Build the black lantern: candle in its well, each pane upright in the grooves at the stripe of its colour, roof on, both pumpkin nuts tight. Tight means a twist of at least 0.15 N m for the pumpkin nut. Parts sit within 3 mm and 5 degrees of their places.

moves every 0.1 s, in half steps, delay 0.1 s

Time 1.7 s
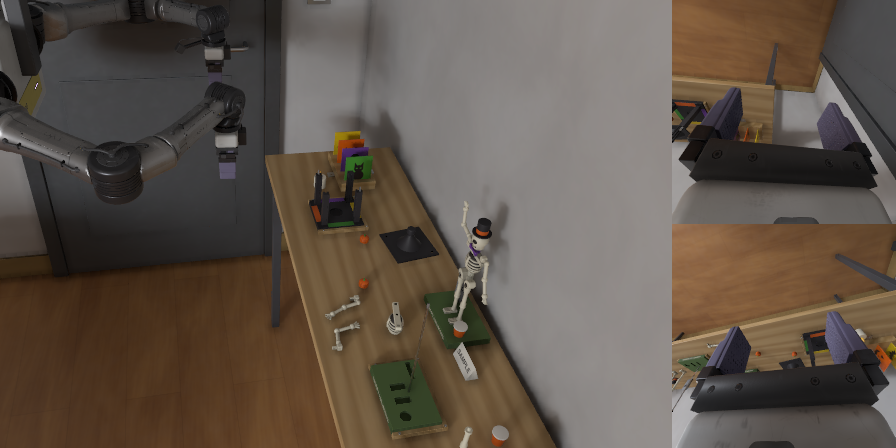C538 R447728590500600500485500599094e400692523 L423725702500600500486500599094e358689750

hold
B501500498
B503500491
B506500482
B509500472
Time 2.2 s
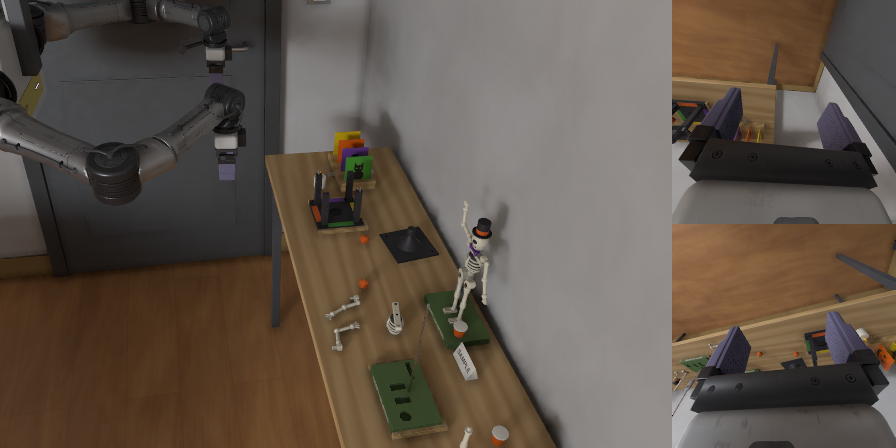C538 R447728587500600500487500599094e399692522 L425725700500600500487500599094e360689750

B513500464
B516501455
B518502448
B521502441
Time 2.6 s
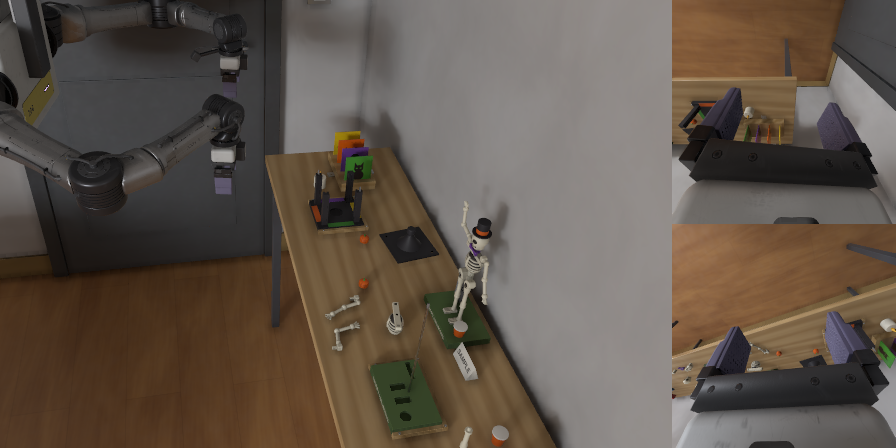C538 R448728571500600500499500600094e394692513 L440725686500600500499500600094e378689743

B524503435
B526506429
B528508424
B530509421
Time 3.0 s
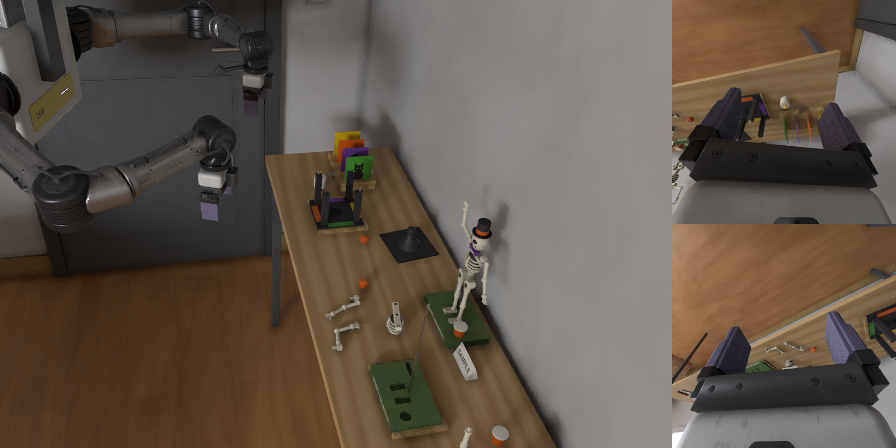C538 R446728545500600500519500598094e382692499 L461725659500600500519500598094e410689728

B530511419
B530513417
B529515417
B528517418
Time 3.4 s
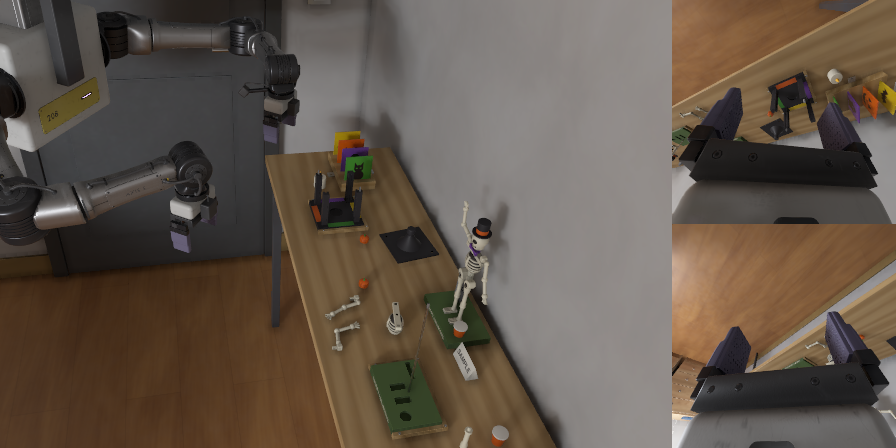C538 R437728517500600500542500591094e364692488 L479725624500600500542500591094e446689703

B526518419
B524519422
B522520425
B519519430
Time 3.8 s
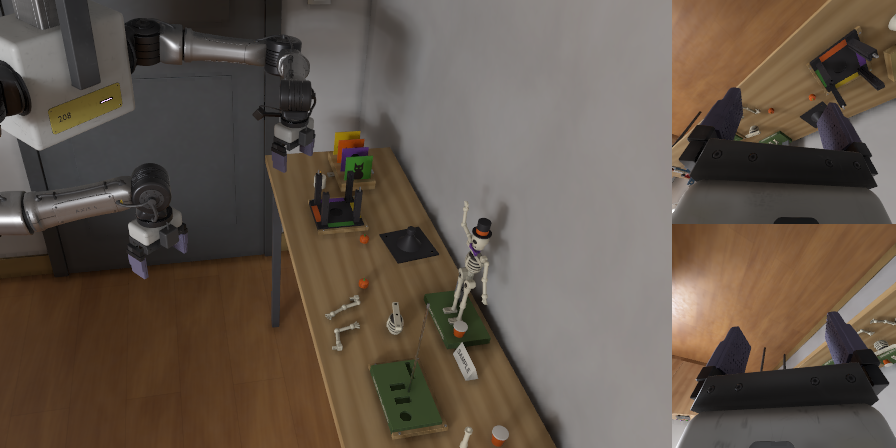C538 R422728495500600500562500578094e344692484 L488725590500600500562500578094e475689674

B516518436
B513517443
B511515449
B509513457
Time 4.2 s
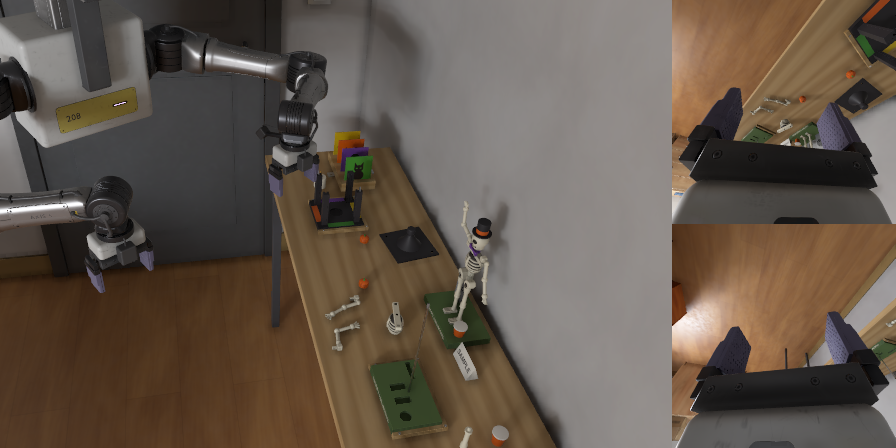C538 R407728484500600500576500565094e327692488 L489725565500600500576500565094e493689648

B507510465
B505508474
B502505483
B501502492
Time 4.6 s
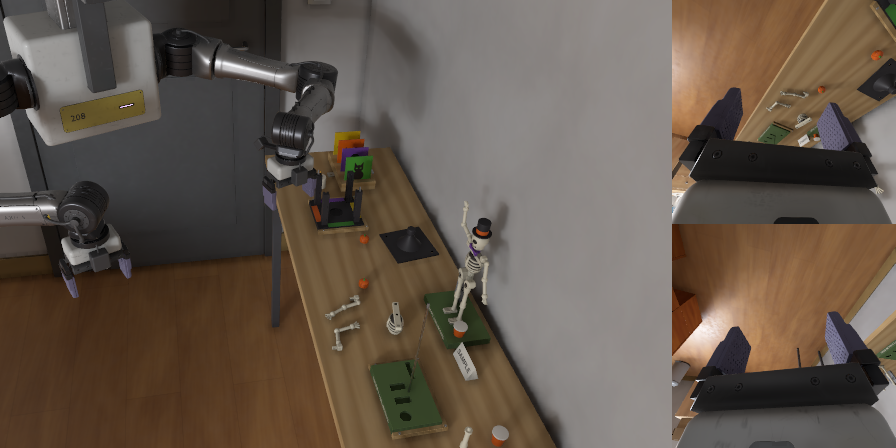C538 R398728480500600500582500558094e318692492 L487725552500600500582500558094e500689633

hold
hold
hold
hold
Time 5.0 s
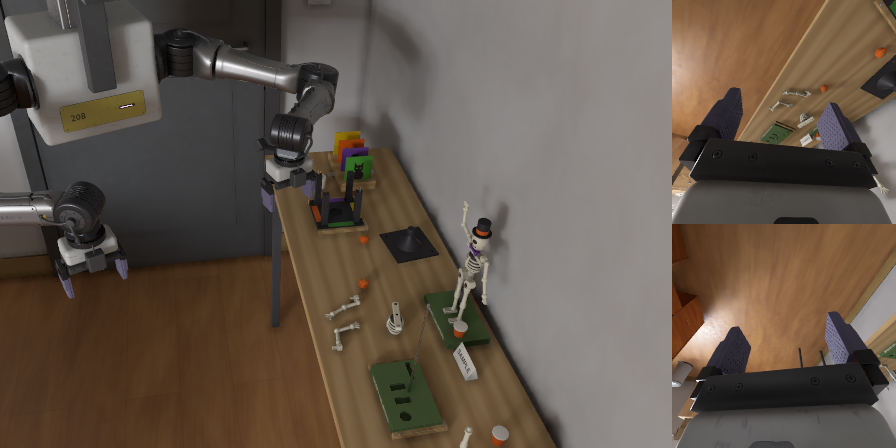C538 R397728480500600500582500557094e316692492 L487725551500600500582500557094e501689631

hold
hold
L504506518500500500462
L508514542
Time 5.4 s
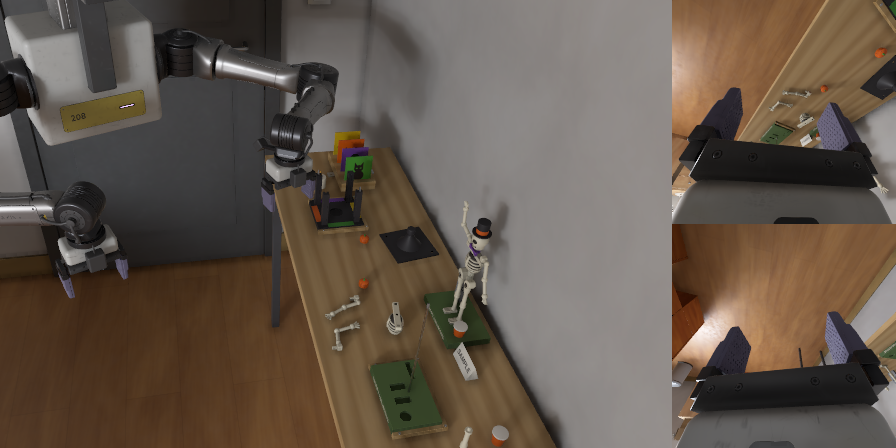C538 R397728480500600500582500557094e316692492 L487725551500600500582500557094e501689631

L513526576
L519536601
L522542615
L521542619
